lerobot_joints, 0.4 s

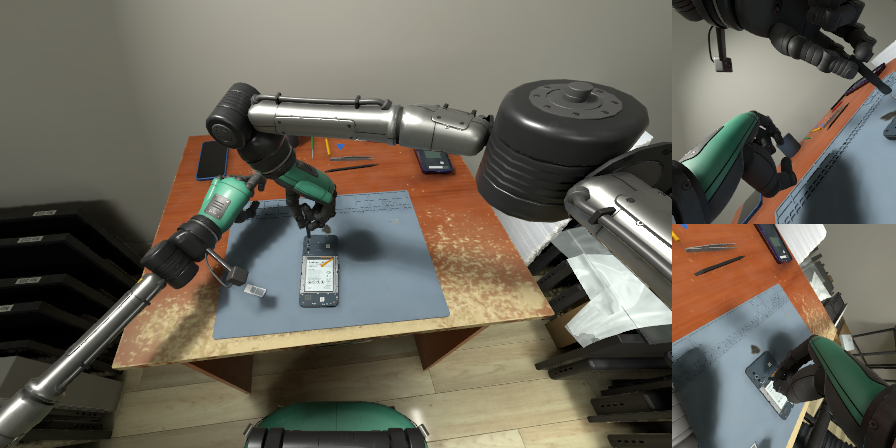R joints 94 -2 -95 71 80 -111 143, 460 52 853, -23 12 -97, 26 -95 -18, 0, tips 16 36 125, 21 47 122, 4 52 123, -9 33 67, -19 34 62. L joints 4 39 -20 109 -20 -3 45, 555 162 822, 74 -24 -63, -53 37 -76, 11, tips 17 -29 106, 18 -65 108, 7 -44 74, -10 -40 66, -21 -39 60. Torso joints 217. Base. Head 0 44. Camera 148 0 1258, 60 0 -80, 0 -100 0
{"right_j1.pos": 93.6, "right_j2.pos": -2.1, "right_j3.pos": -95.5, "right_j4.pos": 71.2, "right_j5.pos": 79.9, "right_j6.pos": -111.0, "right_j7.pos": 143.0, "right_grip.pos": 0, "right_thumb_x.pos": 15.5, "right_thumb_y.pos": 36.1, "right_thumb_z.pos": 124.9, "right_index_x.pos": 21.0, "right_index_y.pos": 47.3, "right_index_z.pos": 122.1, "right_middle_x.pos": 4.2, "right_middle_y.pos": 51.6, "right_middle_z.pos": 123.0, "right_ring_x.pos": -8.7, "right_ring_y.pos": 32.9, "right_ring_z.pos": 67.0, "right_little_x.pos": -19.5, "right_little_y.pos": 33.8, "right_little_z.pos": 62.3, "left_j1.pos": 4.2, "left_j2.pos": 38.6, "left_j3.pos": -19.7, "left_j4.pos": 109.4, "left_j5.pos": -19.6, "left_j6.pos": -3.2, "left_j7.pos": 45.3, "left_grip.pos": 11, "left_thumb_x.pos": 17.4, "left_thumb_y.pos": -28.6, "left_thumb_z.pos": 106.3, "left_index_x.pos": 17.8, "left_index_y.pos": -64.8, "left_index_z.pos": 107.8, "left_middle_x.pos": 6.5, "left_middle_y.pos": -43.6, "left_middle_z.pos": 74.0, "left_ring_x.pos": -9.6, "left_ring_y.pos": -40.0, "left_ring_z.pos": 65.9, "left_little_x.pos": -20.9, "left_little_y.pos": -39.2, "left_little_z.pos": 59.7, "t1.pos": 217.4, "forward.pos": 0.0, "left.pos": 0.0, "turn_left.pos": 0.0, "pan.pos": 0.1, "tilt.pos": 43.9}

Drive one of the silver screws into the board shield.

{"right_j1.pos": 99.2, "right_j2.pos": 2.8, "right_j3.pos": -102.5, "right_j4.pos": 71.2, "right_j5.pos": 75.3, "right_j6.pos": -99.8, "right_j7.pos": 116.7, "right_grip.pos": 0, "right_thumb_x.pos": 14.8, "right_thumb_y.pos": 41.0, "right_thumb_z.pos": 123.5, "right_index_x.pos": 20.8, "right_index_y.pos": 45.9, "right_index_z.pos": 120.9, "right_middle_x.pos": 4.4, "right_middle_y.pos": 50.0, "right_middle_z.pos": 122.5, "right_ring_x.pos": -8.8, "right_ring_y.pos": 32.0, "right_ring_z.pos": 67.8, "right_little_x.pos": -19.0, "right_little_y.pos": 33.4, "right_little_z.pos": 62.5, "left_j1.pos": 4.1, "left_j2.pos": 38.6, "left_j3.pos": -19.7, "left_j4.pos": 109.4, "left_j5.pos": -19.6, "left_j6.pos": -3.2, "left_j7.pos": 45.3, "left_grip.pos": 12, "left_thumb_x.pos": 17.3, "left_thumb_y.pos": -28.0, "left_thumb_z.pos": 106.5, "left_index_x.pos": 18.0, "left_index_y.pos": -64.7, "left_index_z.pos": 107.8, "left_middle_x.pos": 6.5, "left_middle_y.pos": -43.7, "left_middle_z.pos": 74.2, "left_ring_x.pos": -9.6, "left_ring_y.pos": -40.0, "left_ring_z.pos": 65.8, "left_little_x.pos": -20.6, "left_little_y.pos": -39.3, "left_little_z.pos": 59.8, "t1.pos": 217.4, "forward.pos": 0.0, "left.pos": 0.0, "turn_left.pos": 0.0, "pan.pos": 0.2, "tilt.pos": 43.9}
